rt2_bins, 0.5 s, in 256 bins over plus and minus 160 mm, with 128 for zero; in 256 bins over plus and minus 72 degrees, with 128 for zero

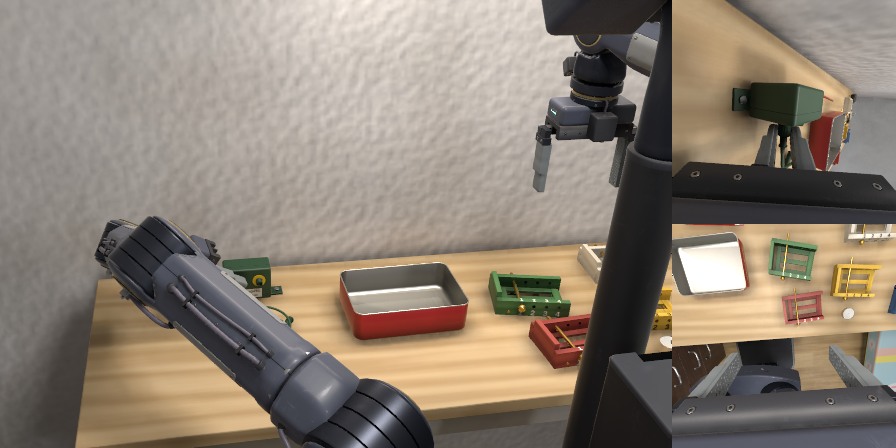R 404 -188 322, 0 0 -100, 0 -100 0, 110. L 627 298 42, 20 -81 -55, -1 -56 83, 15. Base. Camera -542 376 798, 86 -19 -47, -20 -98 3

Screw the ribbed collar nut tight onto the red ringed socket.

0 128 128 128 128 128 128 0 128 125 129 194 128 127 231 128 128 128
